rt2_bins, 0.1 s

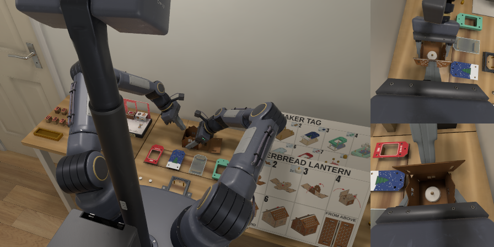R 569 32 19, -5 64 -76, 100 7 0, 77. L 566 70 96, 4 -54 -84, -100 -8 0, 0. Base. Camera -309 -215 974, 70 22 -68, 30 -95 0

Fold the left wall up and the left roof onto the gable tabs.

0 128 128 128 128 128 128 80 128 125 125 128 128 128 255 128 128 128
